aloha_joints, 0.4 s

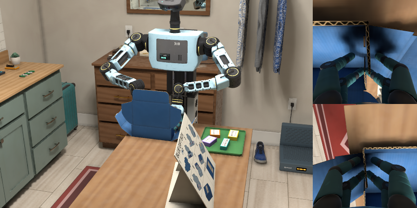R joints 53 30 -72 95 64 -94 -32, 425 -98 905, -11 0 -99, -3 100 0, 21, tips 18 -17 131, 19 21 130, -19 9 130, -19 -3 130. L joints 58 42 -88 112 40 -76 -13, 459 124 902, 36 1 -93, -2 100 0, 44, tips 18 30 131, 19 -30 131, -19 -7 127, -19 7 127. Torso joints 788. Base. Camera 2437 726 1842, -88 -31 -36, -33 94 -1
[1.015, 0.731, -1.529, 1.955, 0.692, -1.329, -0.222, 0.39, 0.018, 0.030, 0.131, 0.019, -0.030, 0.131, -0.019, -0.007, 0.127, -0.019, 0.007, 0.127, 0.922, 0.519, -1.257, 1.658, 1.110, -1.636, -0.552, 0.19, 0.018, -0.017, 0.131, 0.019, 0.021, 0.130, -0.019, 0.009, 0.130, -0.019, -0.003, 0.130, 0.788, 0.000, 0.000, 0.000]

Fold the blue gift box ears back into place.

[1.015, 0.727, -1.529, 1.945, 0.699, -1.327, -0.229, 0.39, 0.018, 0.030, 0.131, 0.019, -0.029, 0.131, -0.019, 0.009, 0.117, -0.019, -0.009, 0.118, 0.883, 0.542, -1.293, 1.687, 0.992, -1.533, -0.529, 0.19, 0.018, -0.017, 0.131, 0.019, 0.021, 0.130, -0.019, -0.034, 0.093, -0.019, 0.037, 0.092, 0.787, 0.000, 0.000, 0.000]
